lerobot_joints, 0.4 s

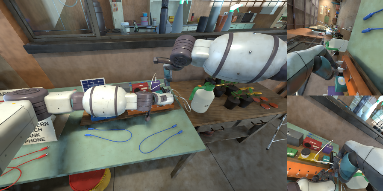R joints 125 39 -93 111 59 -76 73, 760 -51 221, -1 0 -100, 100 5 -1, 0, tips 24 49 134, 28 65 136, 9 56 79. L joints 100 38 -90 114 11 -41 16, 762 -53 93, 76 1 -64, -17 97 -19, 0, tips 21 -48 153, 25 -69 155, 9 -55 79. Torso joints 398. Base. Camera 232 11 576, 75 10 -66, 14 -99 0
{"right_j1.pos": 124.9, "right_j2.pos": 39.1, "right_j3.pos": -92.6, "right_j4.pos": 110.7, "right_j5.pos": 58.8, "right_j6.pos": -76.4, "right_j7.pos": 72.9, "right_grip.pos": 0, "right_thumb_x.pos": 24.0, "right_thumb_y.pos": 48.6, "right_thumb_z.pos": 134.3, "right_index_x.pos": 27.8, "right_index_y.pos": 64.7, "right_index_z.pos": 135.8, "right_middle_x.pos": 8.9, "right_middle_y.pos": 55.7, "right_middle_z.pos": 79.4, "left_j1.pos": 99.9, "left_j2.pos": 38.5, "left_j3.pos": -90.3, "left_j4.pos": 114.2, "left_j5.pos": 10.7, "left_j6.pos": -41.0, "left_j7.pos": 15.5, "left_grip.pos": 0, "left_thumb_x.pos": 21.2, "left_thumb_y.pos": -48.1, "left_thumb_z.pos": 153.2, "left_index_x.pos": 25.0, "left_index_y.pos": -69.3, "left_index_z.pos": 155.1, "left_middle_x.pos": 8.9, "left_middle_y.pos": -55.2, "left_middle_z.pos": 79.0, "t1.pos": 397.7, "forward.pos": 0.0, "left.pos": 0.0, "turn_left.pos": 0.0}

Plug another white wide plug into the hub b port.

{"right_j1.pos": 124.9, "right_j2.pos": 39.1, "right_j3.pos": -92.6, "right_j4.pos": 110.6, "right_j5.pos": 58.8, "right_j6.pos": -76.4, "right_j7.pos": 72.9, "right_grip.pos": 0, "right_thumb_x.pos": 25.1, "right_thumb_y.pos": 54.3, "right_thumb_z.pos": 131.5, "right_index_x.pos": 28.7, "right_index_y.pos": 59.8, "right_index_z.pos": 133.1, "right_middle_x.pos": 8.9, "right_middle_y.pos": 55.0, "right_middle_z.pos": 79.5, "left_j1.pos": 98.8, "left_j2.pos": 38.4, "left_j3.pos": -89.9, "left_j4.pos": 113.8, "left_j5.pos": 9.5, "left_j6.pos": -40.3, "left_j7.pos": 16.0, "left_grip.pos": 0, "left_thumb_x.pos": 22.1, "left_thumb_y.pos": -57.3, "left_thumb_z.pos": 150.5, "left_index_x.pos": 26.4, "left_index_y.pos": -59.7, "left_index_z.pos": 152.0, "left_middle_x.pos": 8.9, "left_middle_y.pos": -54.7, "left_middle_z.pos": 79.1, "t1.pos": 397.6, "forward.pos": 0.0, "left.pos": 0.1, "turn_left.pos": 0.0}
